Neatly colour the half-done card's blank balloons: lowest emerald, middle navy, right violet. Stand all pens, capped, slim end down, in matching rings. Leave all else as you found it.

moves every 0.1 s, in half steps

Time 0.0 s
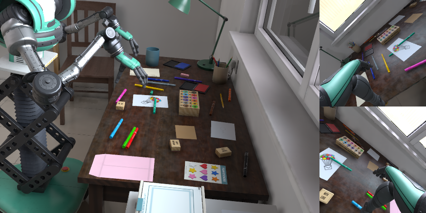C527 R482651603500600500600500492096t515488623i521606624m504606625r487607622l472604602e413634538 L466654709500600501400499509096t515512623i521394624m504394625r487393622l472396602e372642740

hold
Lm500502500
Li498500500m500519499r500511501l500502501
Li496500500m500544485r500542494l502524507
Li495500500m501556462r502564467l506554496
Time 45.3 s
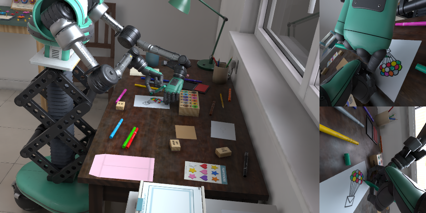C527 R511684652522581446593500537000t518535606i519555607m506545563r490543556l478542551e455642586 L526698651500600499547501588000t517459605i520450607m507455563r490457556l478458551e471633711

Lt505478480i506520481
Li506519481m500500499r500499499
R498496494504490502500 L499502498t504482484i505516485m500499497r500499498l500499498
R497490485509476506500 L498502497t503487488i504512489
R495484476512468506500 Lt502491492i503508493r500499498
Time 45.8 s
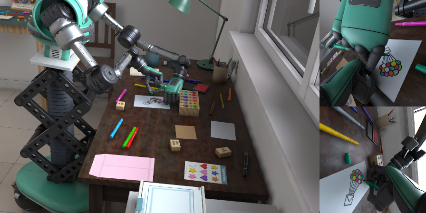C527 R511683651524583449590501544000t518535606i519555607m506545563r490543556l478542551e454641582 L526698651500600499547501588000t517459604i520450606m507454560r490456555l478457549e471633711

R494482475515466507500 Lt501496496i502504497m500499498r499499498l500499498
R493486473514464510500 Lt501500499i501499500m500499498
R492490469513464511500 Lt500504501i500496502m500500501r499499500l500501500
R493492463513464511500 Lm500502504r500501503l501502503
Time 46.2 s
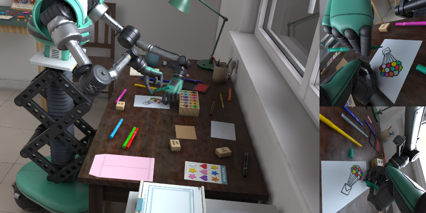C527 R510680646530588464576501565000t518535606i519555607m506545563r490543556l478542551e450636566 L526698651500600500547501588000t517461604i521449605m507454559r489456553l477456548e471634711

R492496461513464511500 Lt500501500i499498501m500502506r500502504l501503505
R493498459511464512500 L500490500t502488493i502510494m500502506r500502505l502502505
R491502457509464513500e476444439 L500476500t504478485i504519486r500501503l501501503
R493504456510464515500 L500462500502496499500t505477483i506520483m499500500r500499500l501500500
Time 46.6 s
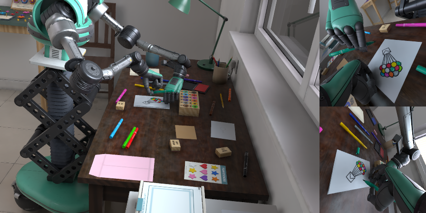C527 R509680639530592477560500580000t518535606i519555607m506545563r490543556l478542551e444626552 L526697651500600500547501588000t517461603i519449605m507456565r490458558l478459553e471634712

R493506456509464516500 L500454500504490499500t504480486i505517486m500500498r500500498
R493508456507464517500 L504450495506482498500t503485489i504512490l500500499
R493510456506464515500 L508444487508472497500t501499498i501497498m500501503r500500502l501501502
R494514457506464515500 L511450477508466497500t500514502i499483503m500501505r500502507l501501506
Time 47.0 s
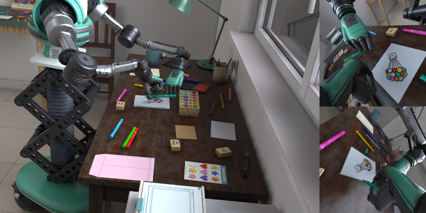C527 R507682630524597490534501594000t518535606i519555607m506545563r490543556l478542551e441616544 L527686650501600504536496593000t517459603i520449605m507456565r490458558l478460552e471634715

R495516462504464517500 L512460465505464497500t500517503i498479504m499500509r500501505l500501506
R496516466504464517500 L512476452502464496500t499517503i498483503l500501504
R495516469503464518500 L511488443500464497500t500508501i499493501m500499505r500500502l500500502
R496518473503464518500 L510500439498464497500t500502500i499500500m500500502
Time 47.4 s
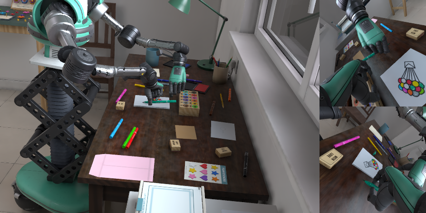C527 R506685622515599498510501599000t518535606i519555607m506545563r490543556l478542551e441614543 L530680641501600507511493599019t517477606i518429608m506456573r490459563l478461558e471634713

R497520478503464518500 L510510431495466496500t500499500r500500502
R498522484500464517500 L508518435493468497500r500500502
R499524491497464517500 L504522440492470499500i500501499
R499526496498472511500 L502522452492476499500t500499500
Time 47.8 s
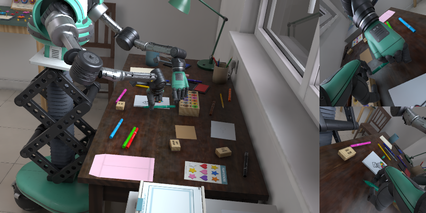C527 R505690619503600500485500599000t518535606i519555607m506545563r490543556l478542551e447617548 L532683628500600504488496599017t517476606i517430608m506457574r490459566l479461559e470635705

R499528498499486506500 L500520466492482499500t500499500i500501500e495504489
R500528500500496503500 L499512481494490499500t500499500i500501500
R498526501 Lt500499500
R498518501 L499500498i500501500
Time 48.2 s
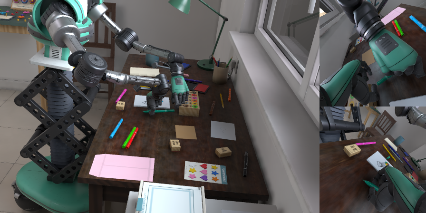C527 R505695619500600500478500598000t518535606i519555607m506545563r490543556l478542551e449620552 L532686623500600500479500598016t517475606i517431608m506457574r490459566l479461559e469635704

hold
hold
hold
R500502500
R500506500 L500500500
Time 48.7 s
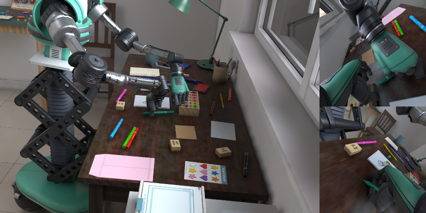C527 R505697619500600500479500598000t518535606i519555607m506545563r490543556l478542551e449620552 L532686623500600500479500598015t517474606i517432608m506457574r490459566l479461559e469635704

R500506500
R500504500
R500502500
R500502500
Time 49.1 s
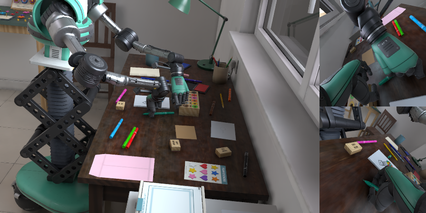C527 R505698619500600500479500598000t518535606i519555607m506545563r490543556l478542551e449621552 L532686623500600500479500598015t517474606i517432608m506457574r490459566l479461559e469635704

R500502500
hold
hold
Rt502513494i503486490
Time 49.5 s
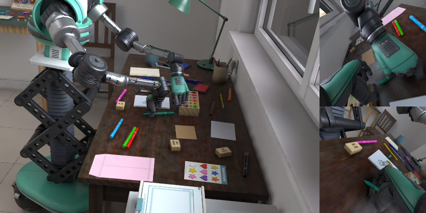C527 R505698619500600500479500598000t518535606i519555606m506545563r490543556l478542551e449621552 L532686623500600500479500598015t517474606i517432608m506457574r490459566l479461559e469635704

Rt501503499i501496498
Rt500499500i500501500
Rt500499500
Rt500498500i500501500
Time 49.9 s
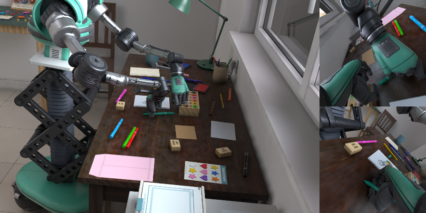C527 R505698619500600500479500598003t518533606i519557607m506546563r490543556l478542551e449621552 L532686623500600500479500598015t517474606i517432608m506457574r490459566l479461559e469635704

Rt500497500i500502500
Rt500493500i499509500m500499503r500499502l500499501
Rt499490500i498512500m500499506r501496503l501498505
Rt499490501i498513501r500499505l500499504
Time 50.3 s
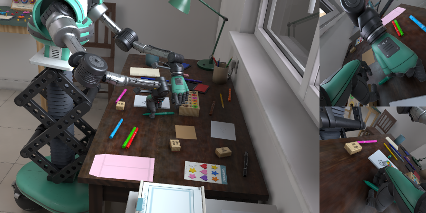C527 R505698619500600500479500598015t518526606i518566606m506544567r490541558l478540553e449621552 L532686623500600500479500598015t517474606i517432608m506457574r490459566l479461559e469635704

Rt499492501i498509501m500500506r500499504l501498504
Rt499495501i499506501m500499507r500500507l501499505
Rt500501500i500499500m500499505
Rt500512497i501489497m500499501r500500502l500501501
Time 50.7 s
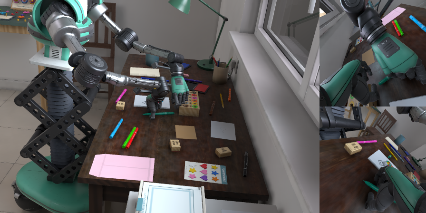C527 R505698619500600500479500598021t517521606i517571607m506543574r490540565l479539559e449621552 L532686623500600500479500598015t517474606i517432608m506457574r490459566l479461559e469635704

Rt501521494i503481493m500500497r500500497l500501498
Rt502523491i504480490r500500497l501500497
Rt500495502i499506503m500500499r500500499l501500500 L497496507
Rt500491504i498510506m500500502r500500502l500500502 L492488523
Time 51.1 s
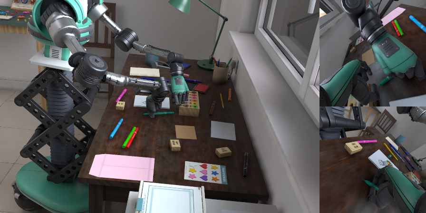C527 R505698618500600500479500598004t517533604i519561604m506543571r490540562l479539557e449621552 L532686624500600500479500598015t517474606i517432608m506457574r490459566l479461559e469635704

R498492501t500489504i497512506m500500503r500501503l500500502 L483478544
R498476501t500494502i498507503m500500503r500500502l500500502 L474466570
R498462501500504500500t500499500r500500502 L470456588500502500500
R501456502500514500500i500499499l500500501 L468452596
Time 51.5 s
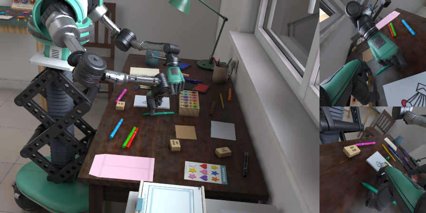C527 R505693619500600500481500598017t517525607i517570609m506543574r490540565l479539559e448619551 L527678639501600500480500598015t517474606i517432608m506457574r490459566l479461559e466640718

R501458504500526500500i501498499 L465452596500502503500
R501462512500534500500t500501500 L465452596
R500466520500538500500 L467452598500502503500
R500470527500540500500i500499500 L467452598500504503500
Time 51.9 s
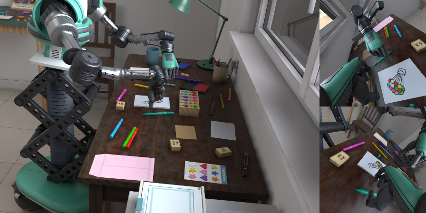C527 R505685622500600500504500600015t517526606i518568608m506543574r490540566l479539559e445616547 L520668658501600499481501598015t517474606i517432608m506457574r490459566l479461559e460641735

R499470533500542500500 L467452598
R501472539500542500500 L467452598
R500474544500540500500 L468452599502502503500
R500476549500540500500e510494503 L468452599
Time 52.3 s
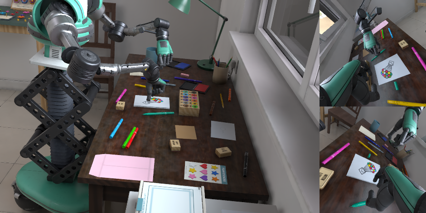C527 R505680630500600500533500595014t517526607i517568608m506543574r490540566l479539559e444614545 L513658678501600500483500598015t517474606i517432608m506457574r490459566l479461559e453638751

R500478552502542499500e515498507 L469450598500502503500
R501482556500542500500 L469450598500502503500
R500484559500542500500 L467452598
R500486559500542500500 L469450598501502502500
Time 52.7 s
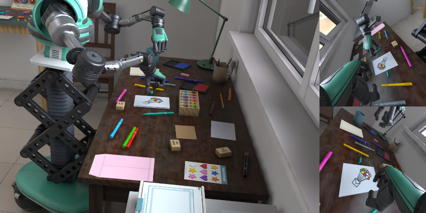C527 R505677640500600500555500583014t517526607i517568608m506543574r490540566l479539559e448616548 L507650695501600500483500599015t517474606i517432608m506457574r490459566l479461559e444632765

R499488560500542500500 L468452599
R501490560500542497500 L468452599500502503500
R503494559500542497500 L468452599
R502496558500540500500 L468450599500502503500
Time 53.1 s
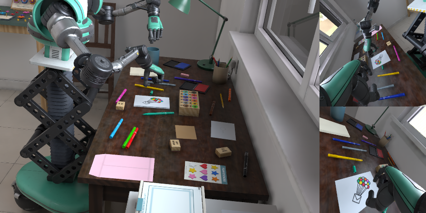C527 R505675653500600500579500561014t517526607i517568608m506543574r490540566l479539559e453623557 L499639717501600500485500599015t517474606i517432608m506457574r490459566l479461559e433623777

R499500557500540500500 L468452596
R501502556500542500500 L472456589500504500500
R501508553500542500500 L475460579
R500510549500540500500 L480468561500502503500
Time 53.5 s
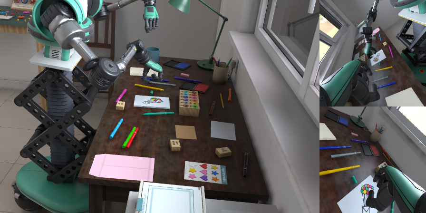C527 R505676664500600500593500536014t517526607i517568608m506543574r490540566l479539559e458631570 L493630734501600500487500599015t517474606i517432608m506457574r490459566l479461559e424619781

R500514544499540498500 L486478542
R500516537499540498500e512524568 L493490522
R499520533500540500500e509520565 L499496508
R500524527500540500500
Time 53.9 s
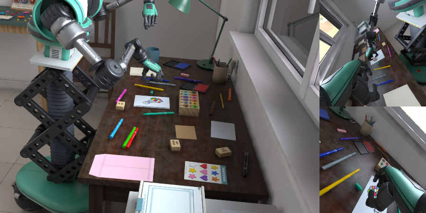C527 R505679672500600500600500508014t517526607i517568608m506543574r490540566l479539559e461636584 L492628738500600500487500599015t517474606i517432608m506457574r490459566l479461559e422619781

R500528520500540500500
R499528513499536498500
R499528506499528498500
R500526503
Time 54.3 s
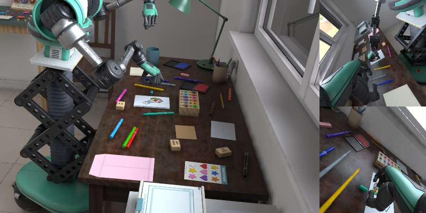C527 R505684675500600500599500487014t517526607i517568608m506543574r490540566l479539559e459640594 L492628738500600500487500599015t517474606i517432608m506457574r490459566l479461559e422619781

R500522500500504500500
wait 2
R500500500
hold
R501502502
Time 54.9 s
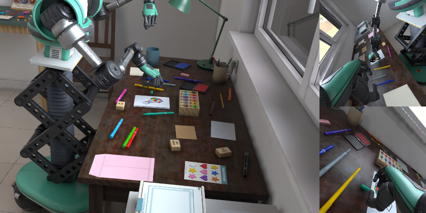C527 R505687675500600500599500485014t517526607i517568608m506543574r490540566l479539559e459641595 L492628738500600500487500599015t517474606i517432608m506457574r490459566l479461559e422619781

R500510507
R501518512500498500500
R500526514500496500500
R501532512
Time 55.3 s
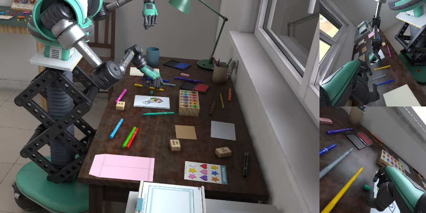C527 R505690677500600500599500486014t517526607i517568608m506543574r490540566l479539559e458642596 L492628738500600500487500599015t517474606i517432608m506457574r490459566l479461559e422619781

R500532507500498500500
R500526503
R501518502e500498500
R500512500
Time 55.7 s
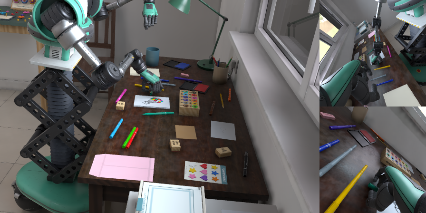C527 R505696678500600500599500487014t517526607i517568608m506543574r490540566l479539559e457643598 L492628738500600500487500599015t517474606i517432608m506457574r490459566l479461559e422619781

R500506500
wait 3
R500500500
hold
R500502500
Ri500499500
R500502500t500504500i500495500
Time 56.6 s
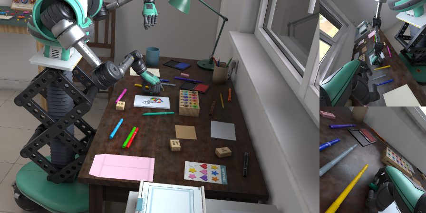C527 R506697678500600500599500487014t517526606i517567607m506543574r490540566l479539559e457643598 L492628738500600500487500599015t517474606i517432608m506457574r490459566l479461559e422619781

hold
Rt500504500i500495500
Rt500503500i500495500
R499502498
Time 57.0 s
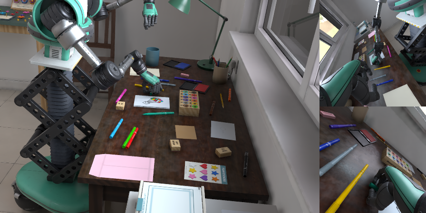C527 R506697678500600500599500487007t517531606i518562607m506543574r490540566l479539559e457643598 L492628738500600500487500599015t517474606i517432608m506457574r490459566l479461559e422619781

Rt500502500i500496501
Rt500502500i500496501
R500502500t500503500i500496500
Rt500500499i500499500
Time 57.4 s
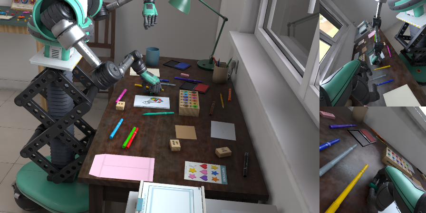C527 R506697678501600500599499487003t517533607i518558608m506543574r490540566l479539559e457643598 L492628738500600500487500599015t517474606i517432608m506457574r490459566l479461559e422619781

Rt501503498i501497498m500500498r500500499l500500499
Rt501507496i501494496m500500497r500500497l501500497
Rt501509496i501492496m500500497
R498500501i502492496m500500497r500500497
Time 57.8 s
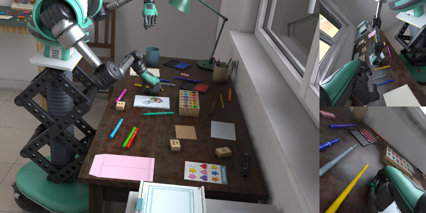C527 R506697678500600500599500487001t518534605i519557607m506543572r490540564l479539557e457643598 L492628738500600500487500599015t517474606i517432608m506457574r490459566l479461559e422619781

Rt501508497m500500497r500500497l501500498
Ri501492497m500500497l500500498
Rm500500497r500500497l500500498
Rm500500497r500500497l500500498
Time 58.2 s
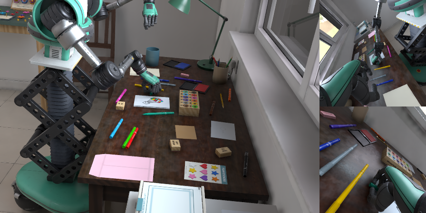C527 R505697678500600500599500487001t517534606i519557607m506543568r491540561l479539555e457643598 L492628738500600500487500599015t517474606i517432608m506457574r490459566l479461559e422619781

R502492499
R500480497t501508496m500500497r499501497l500501498
R500464497500492500500
R499452498500484500500
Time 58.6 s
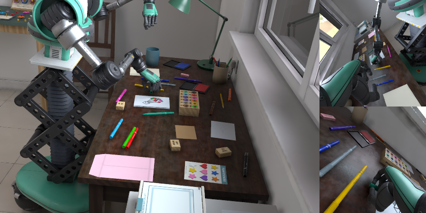C527 R505694677500600500599500489001t517534606i518557608m506543565r490541557l479540552e458642597 L492628738500600500487500599015t517474606i517432608m506457574r490459566l479461559e422619781

R499446496500474500500m500501498r500501499l500501499 L502496486496498501500
R499448491500468500500 L510492469488494504500
R500452486500462500500e513472449 L517490441480488507500
R500458480500462500500i502492495m500501499r500501499l500501499e512470445 L524490417474486511500
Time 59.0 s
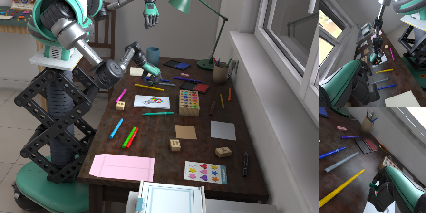C527 R505685676501600500600499507001t517534606i518557608m506544563r490541557l478541552e460638589 L493627734498600494485505599015t517474606i517432608m506457574r490459566l479461559e424618781

R499464474501462502500e507470441 L528494399470486514500e540514487
R498472470501462502500 L531498392472486515500
R498476467500460500500 L533502388475488513500
R499480464500460500500 L531506389478492513500
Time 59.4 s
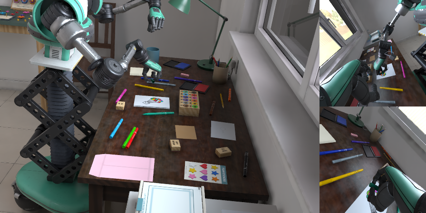C527 R505677670501600500593499537002t517534606i519557607m506545562r490542556l478542551e461632577 L500626710489596474473523593015t517474606i517432608m506457574r490459566l479461559e433622777

R495484459501460502500 L530512387482494513500
R496488456501462502500 L530516387485496513500
R496494454500462500500 L530520387488498511500
R497496451500462500500 L530524387490498510500
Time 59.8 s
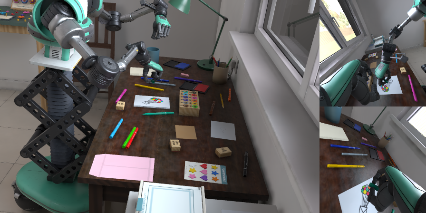C527 R504675662501600500579500561002t517534606i519557607m506545562r490542556l478542551e458626565 L506629688480591463468530590015t517474606i517432608m506457574r490459566l479461559e446629766

R496500449500460500500 L530530390494500509500
R494502447500460503500 L530532390497502507500
R495506445500460503500e477460455 L528536391501502504500
R495508445500462500500e478462459 L528542391503502505500
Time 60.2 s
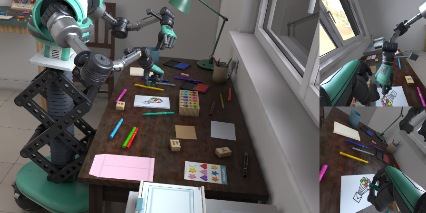C527 R504675652500600500562500578002t517534606i519557607m506545562r490542556l478542551e453619554 L511635668475588461467530589015t517474606i517432608m506457574r490459566l479461559e458634752

R495510445500462500500 L526548395507504503500
R494514443500460500500 L526552398509504499500
R497514444500460500500 L525556401511504495500
R494516443501460502500 L525562404514506492500
